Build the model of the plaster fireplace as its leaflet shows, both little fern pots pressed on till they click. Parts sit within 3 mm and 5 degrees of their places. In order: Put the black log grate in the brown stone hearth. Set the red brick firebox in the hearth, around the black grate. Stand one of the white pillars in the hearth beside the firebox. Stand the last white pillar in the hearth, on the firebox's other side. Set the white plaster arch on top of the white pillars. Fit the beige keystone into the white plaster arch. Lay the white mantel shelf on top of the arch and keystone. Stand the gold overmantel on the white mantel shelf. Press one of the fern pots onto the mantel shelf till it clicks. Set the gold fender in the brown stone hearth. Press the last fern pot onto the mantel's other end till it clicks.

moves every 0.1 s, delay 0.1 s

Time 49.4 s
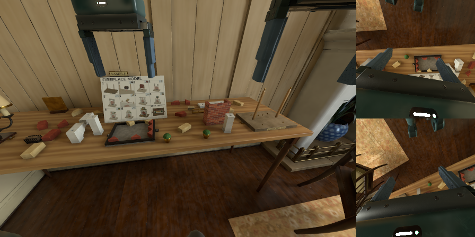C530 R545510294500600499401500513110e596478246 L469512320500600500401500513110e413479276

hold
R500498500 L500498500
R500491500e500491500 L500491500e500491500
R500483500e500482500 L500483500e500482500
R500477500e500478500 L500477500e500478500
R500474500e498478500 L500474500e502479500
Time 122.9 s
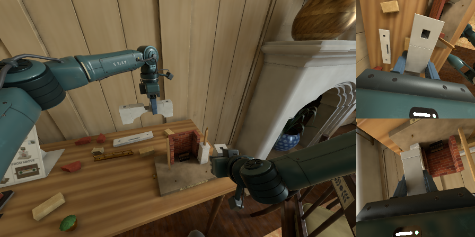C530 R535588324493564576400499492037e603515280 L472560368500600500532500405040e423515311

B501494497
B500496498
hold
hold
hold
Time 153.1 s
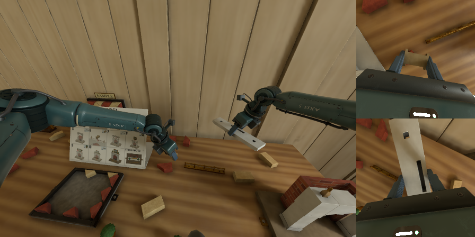C530 R566585361481594528583500556056e611530279 L490607347524594524571499430051e411529310

R511482489500465500500e502498498
R513481489500465500500e500496499
R516480490500468500500
R517482491500472499500
R516487493500480499500
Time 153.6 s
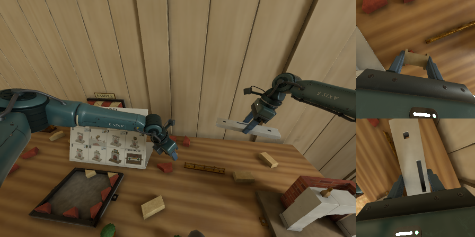C530 R573576355467594511533500594056e612530278 L490607347524594524571500430051e411529310

R512492496500489500500
R507496499
R502498500500499500500
R500499500
hold
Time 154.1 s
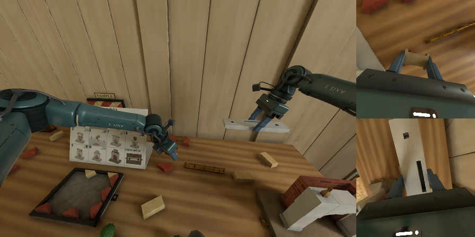C530 R578572354466594504513500599056e611529278 L490607347524594524571500430051e411529310

hold
B499497500
B497493500
B494488500
B492483500
B491479501
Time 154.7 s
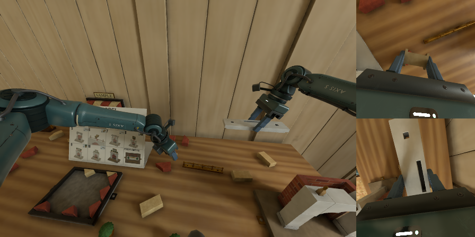C530 R578572354466594504513500599056e611529278 L491607347524594524571499430051e411529310

B489475501
B487472501
B486469501
B485467501
B484465501
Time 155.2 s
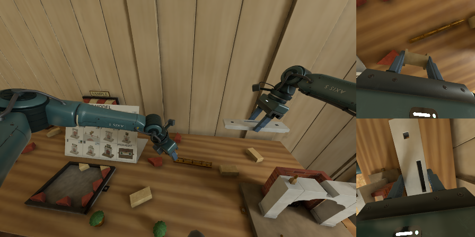C530 R578572354466594504513500599056e611529278 L491607347524594524571499430051e411529310

B483464501
B483463501
B483463501
B484464501
B484465501
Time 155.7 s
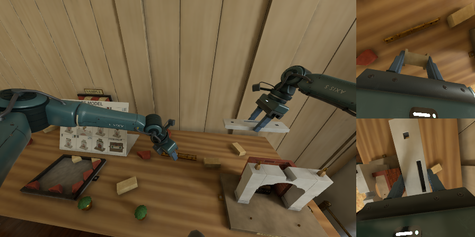C530 R578572354466594504513500599056e611529278 L490607347524594524571500430051e411529310

B485468501
B487471501
B488474500
B490477500
B492481501
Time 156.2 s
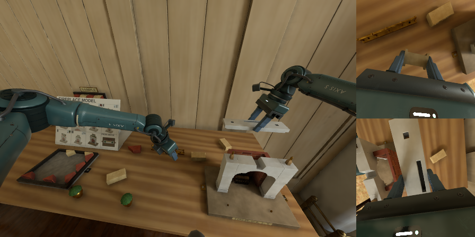C530 R578572354466594504513500599056e612529278 L490607347524594524571500430051e412529310

B494486501
B496491500
B498496500
hold
hold
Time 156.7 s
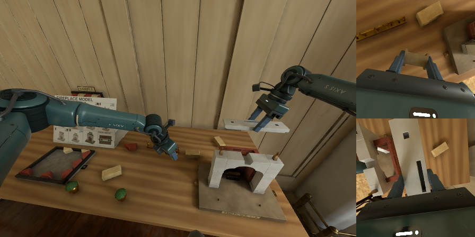C530 R578572354466594504513500599056e611529278 L490607347524594524571500430051e411529310

hold
hold
L505493499
L510484498
L520470495500502500500
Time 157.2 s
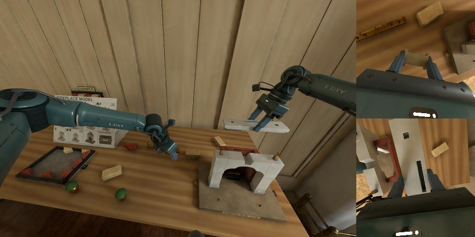C530 R578572354466594504513500599056e611529278 L491606347524594524571499430051e412529310

L529460493500504500500
L536455491500510500500
L538456489500517500500
L538458488500522500500
L537462487500523500500
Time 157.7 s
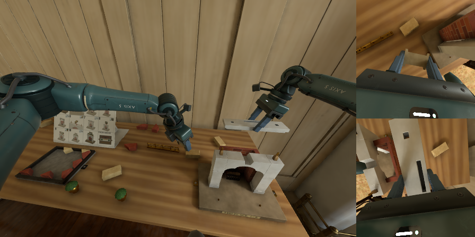C530 R578572354466594504513500599056e611529278 L507585343527594520560500420051e421521312

L538464486500524500500
L539466486500525500500e532491502
L540469485500525500500
L542470483501524499500
L546475480501523499500
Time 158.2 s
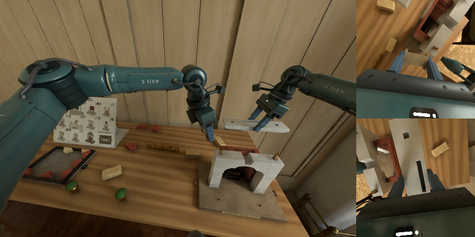C530 R578572354466594504513500599056e611529278 L528566335532595506518500402051e438516313

L549480479500520500500
L548493479500513500500
L545507479500508500500
L534524484
L522535490
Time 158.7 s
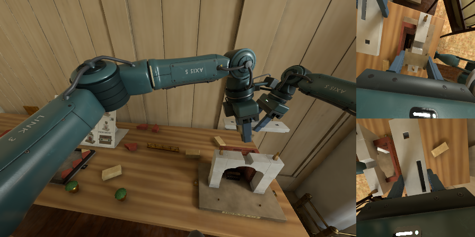C530 R578572354466594504513500599056e611529278 L553559324532595495487499401051e463516311

L511532495
L504523498
L501512499
hold
hold
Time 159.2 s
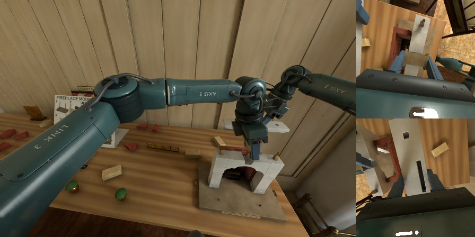C530 R578572354466594504513500599056e611529278 L560573321532595495487500401051e468523311

hold
hold
hold
L499499500
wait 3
L499501500
L499503500
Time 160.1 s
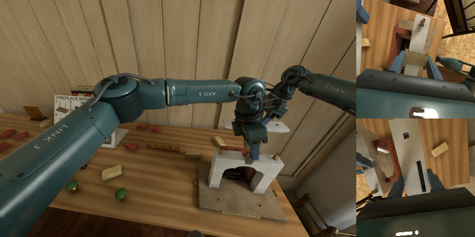C530 R578572354466594504513500599056e611529278 L560573321532594495487500401051e468523311

L499505500501500499500
L499506500
L498505500
L499505500
L499505500
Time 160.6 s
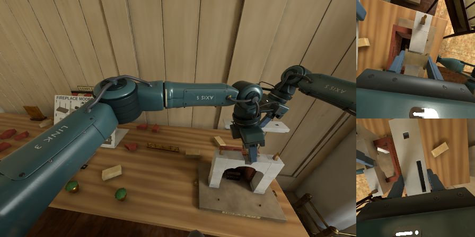C530 R578572354466594504513500599056e611529278 L559576321533594496487501401051e467524312

L500505500
L500506500
L500506500
L500506500
L500505500
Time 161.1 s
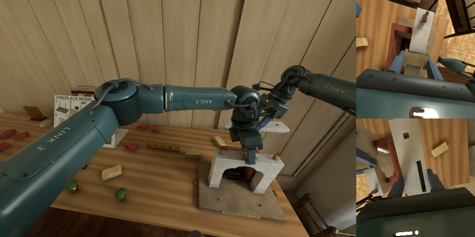C530 R578572354466594504513500599056e611529278 L559579321533594496487501401051e467525312

L500505499
L500505499
L500505500
L499505500
L499506500
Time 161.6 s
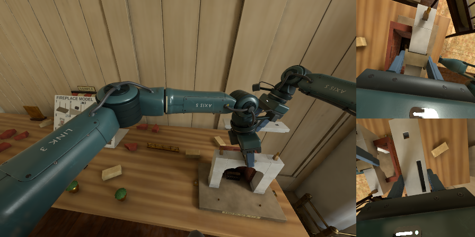C530 R578572354466594504513500599056e611529278 L559582321533594496487501401051e467527312

L500506500
L500505499
L500504499
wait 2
L500500500
hold
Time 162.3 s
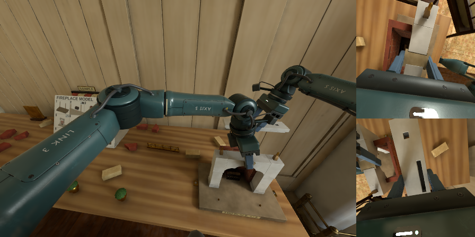C530 R578572354466594504513500599056e611529278 L559584321533594496487501401051e467528313

hold
hold
L500500500500500500519
hold
hold
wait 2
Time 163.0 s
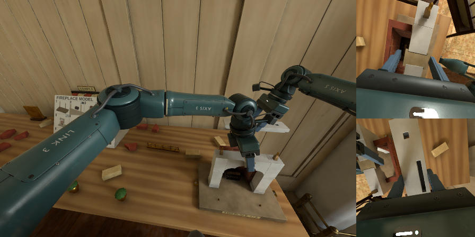C530 R578572354466594504513500599056e611529278 L559584321533594496487501401070e467528313

L497494500
L494487501500500500475
L489477502
L484468502
L473467502
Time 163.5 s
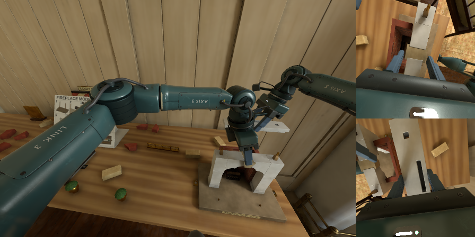C530 R578572354466594504513500599056e611529278 L555577322533594496487501401053e464525313

L461472503
R496497494 L449484503
R491493485 L442496503
R483487471 L438507503
R475481459 L439513503
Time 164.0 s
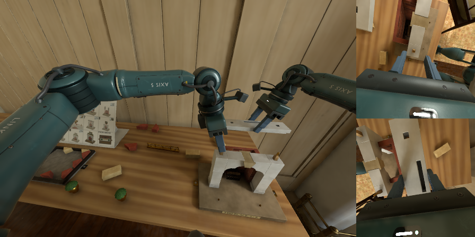C530 R575570349466594505514500599056e613529276 L530568323534594497487501401045e441519315

R471478451 L439517502e442509490
R469477448 L440519502e444510486
R472485453499499501500 L443519502
R478497463 L447518502
R487509477 L459516502
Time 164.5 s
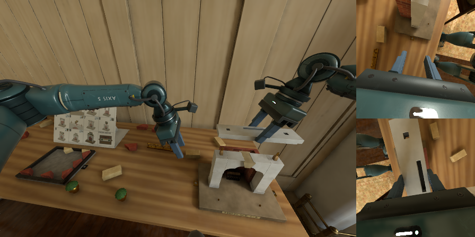C530 R561561326466594505513500599056e622526264 L501576325534594496487501401045e410525309

R494514490 L475511502
R498512497 L489507501
hold
L499500500
hold
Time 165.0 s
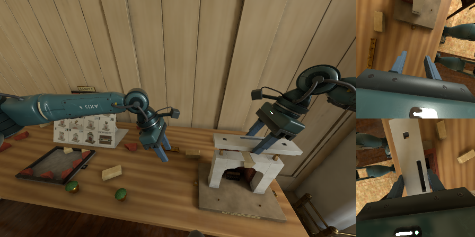C530 R557566320466594504513501599056e623528261 L489581325533594496487500401045e399530304

hold
R500501500
R501503500
R501505499
R500505499
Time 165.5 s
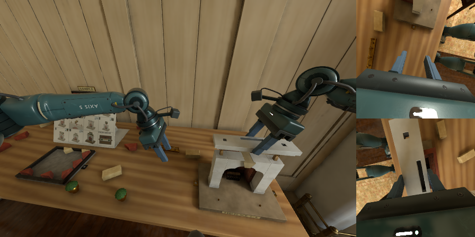C530 R558568320466594504513501599056e623528261 L488581325533594496487500401045e399530304

R500505500
R500505500
R500505500
R500505500
R500504500
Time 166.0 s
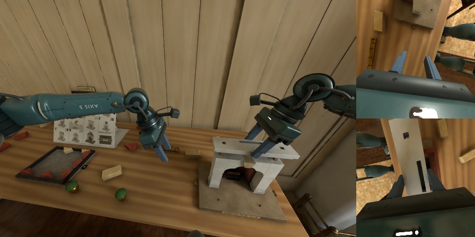C530 R558571320466594504513501599056e624529261 L488581325533594496487500401045e399530304

R500504500
R500505500
R500505500e501499498
R500504500e500498499
R500504500
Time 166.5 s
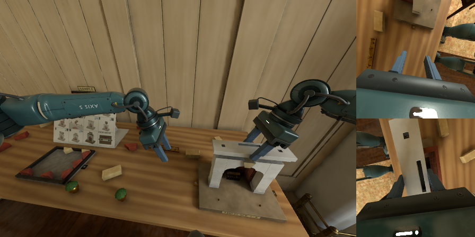C530 R558574320466594504513501599056e624530260 L488581325533594496487500401045e399530304

R500504500501500500500
R501505499
R501505499
R500505500
R500505500
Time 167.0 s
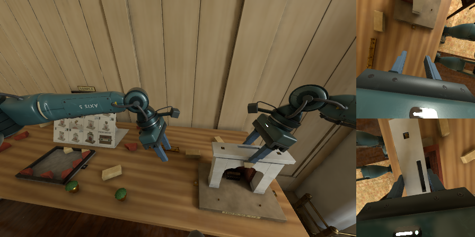C530 R558577320466594505513500599056e624531260 L488581325533594496487500401045e399529304

R500505500
R500504500
hold
R501502500
hold
R500499500
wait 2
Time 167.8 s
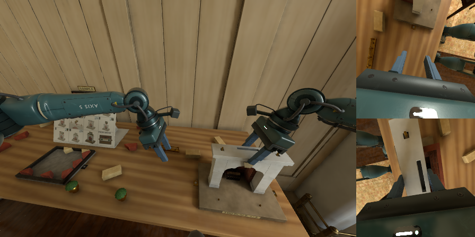C530 R558578320465594504513500599056e625531260 L488581325533594496487500401045e399530304

hold
hold
hold
R500500500500500500518
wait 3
R501500500
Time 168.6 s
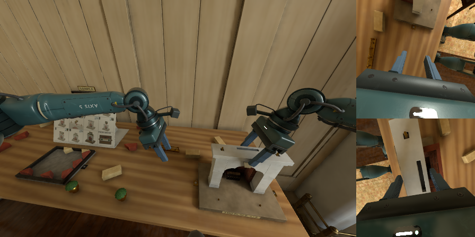C530 R558578320465594504513500599074e625532260 L488581325533594496487500401045e399529304

R502495499
R505487499
R507478499500498500500
R509471500500495501500
R506470502500492503500
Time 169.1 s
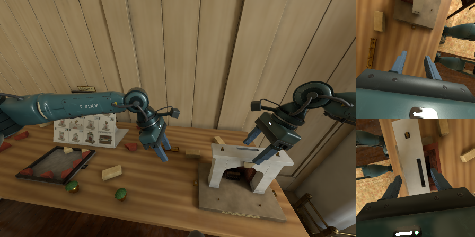C530 R560573319465594504512500599074e625530259 L488581325533594496487500401045e399530304

R501473506500489504500
R492484512500488504500
R484495517499489504500
R485501516499491503500
R490502512500495502500
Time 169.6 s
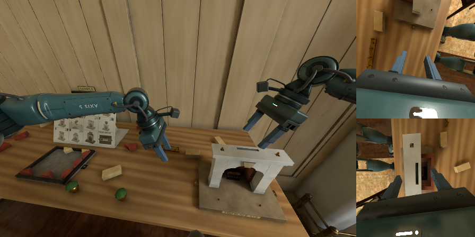C530 R558562324459591497493500600074e621528265 L488581325533594496487500401045e399530304

R496502506
R499501502
R500500500500500500500
R500500500
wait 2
B499502499
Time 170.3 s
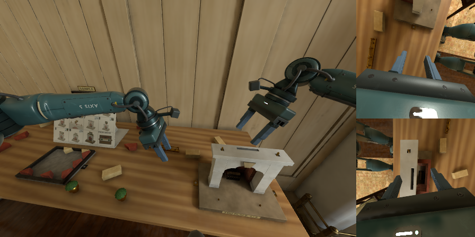C530 R555563327458590495488500599074e619528269 L488581325533594496487500401045e399530304

B499504498
B499506497
B498508497
B497509496
B497510495
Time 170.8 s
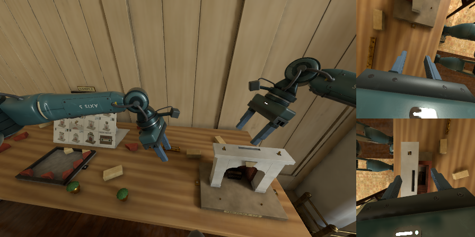C530 R555563327458590495488500599074e618528269 L488581325533594496487500401045e399529304

B497512494
B496514494
B496516493
B495517493
B495518492
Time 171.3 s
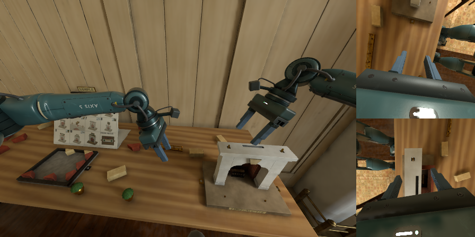C530 R555563327458590495488500599074e619528269 L488581325533594496487500401045e399530304

B495520491
B494522490
B494523489
B493524489
B493525489
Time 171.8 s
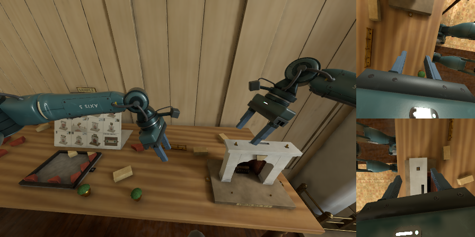C530 R555563327458590495488500599074e620528270 L488581325533594496487500401045e400530304

B493527488
B493529487
B492529487
B492530486
B492532485
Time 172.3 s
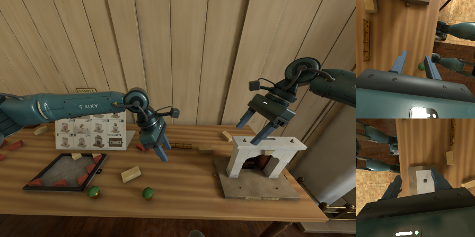C530 R555563327458590495488500599074e620528270 L488581325533594496487500401045e400529304

B491533485
B491534485
B491534485
B491535484
B490536483
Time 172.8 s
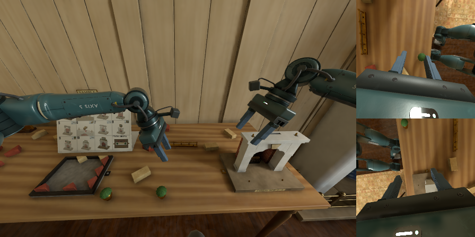C530 R555563327458590495488500599074e620528270 L488581325533594496487500401045e401530304

B490538483
B490538483
B490538483
B490539482
B490539482
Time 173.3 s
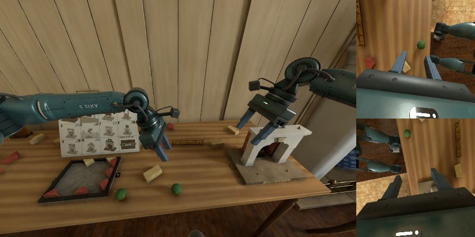C530 R555563327458590495488500599074e620528270 L488581325533594496487500401045e401529303

B490540482
B489541482
B489541482
B489541481
B489541481
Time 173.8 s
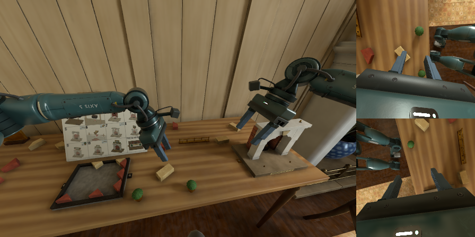C530 R555563327458590495488500599074e619528269 L488581325533594496487500401045e399530304

B490540482
B490540482
B489541482
B489541481
B489541482
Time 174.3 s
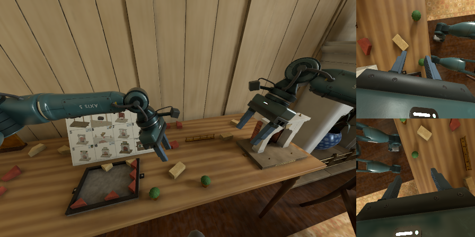C530 R555563327458590495488500599074e621528270 L488581325533594496487500401045e401529303

B490540482
B490540482
B490539482
B489539482
B490538483
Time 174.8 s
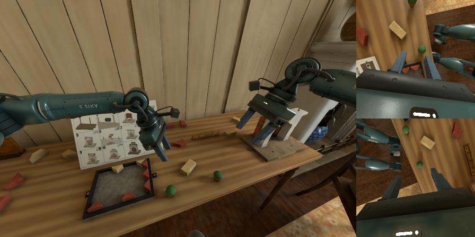C530 R555563327458590495488500599074e620528270 L488581325533594496487500401045e401529303

B490538483
B490538483
B490537483
B491536484
B491535484
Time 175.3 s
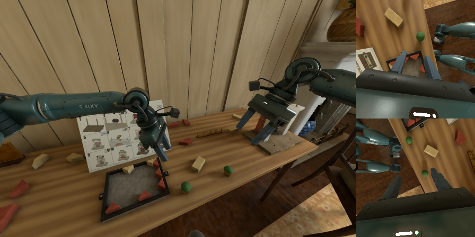C530 R555563327458590495488500599074e620528270 L488581325533594496487500401045e401530304

B491534484
B491533485
B492532486
B492531486
B492530486
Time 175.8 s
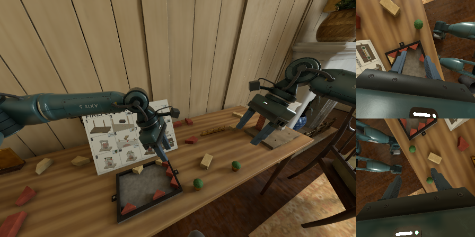C530 R555563327458590495488500599074e620528270 L488581325533594496487500401045e401530304

B492529487
B493527488
B493526488
B493524489
B494523490
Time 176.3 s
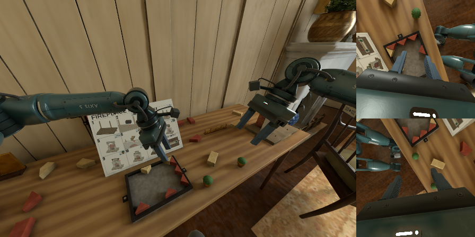C530 R555563327458590495488500599074e620528270 L488581325533594496487500401045e400529304

B494522490
B494521491
B495519491
B495517492
B496516493
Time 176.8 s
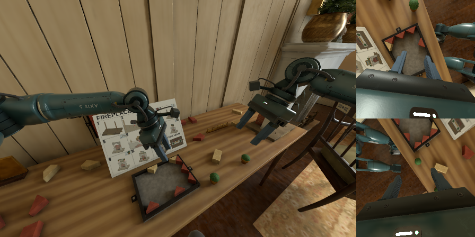C530 R555563327458590495488500599074e620528270 L488581325533594496487500401045e400530304

B496515494
B497513494
B497511495
B497509495
B498508496
